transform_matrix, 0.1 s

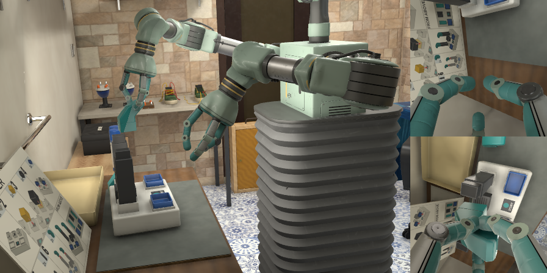R 609 6 1110, 29 7 -95, -92 29 -26, 21, tips 0 -5 145, 5 3 146, -38 22 146. L 481 329 1048, 58 -5 -81, -74 -44 -51, 38, tips 0 16 147, 12 -7 147, -45 -27 147. Base. Camera 615 1320 1334, -16 -96 -25, -98 18 -5
right matrix: -0.259 -0.920 0.295 0.609 -0.954 0.292 0.074 0.006 -0.154 -0.262 -0.953 1.110; gripper: 0.021; thumb: 0.000 -0.005 0.145; index: 0.005 0.003 0.146; middle: -0.038 0.022 0.146
left matrix: 0.333 -0.740 0.585 0.481 -0.896 -0.442 -0.050 0.329 0.295 -0.507 -0.810 1.048; gripper: 0.038; thumb: 0.000 0.016 0.147; index: 0.012 -0.007 0.147; middle: -0.045 -0.027 0.147
base: 0.000 0.000 0.000

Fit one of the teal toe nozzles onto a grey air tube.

right matrix: -0.405 -0.863 0.302 0.630 -0.902 0.432 0.026 -0.018 -0.153 -0.261 -0.953 1.116; gripper: 0.006; thumb: 0.000 0.012 0.133; index: -0.019 -0.011 0.126; middle: -0.009 0.006 0.136
left gripper: 0.039; thumb: 0.000 0.015 0.147; middle: -0.046 -0.026 0.147
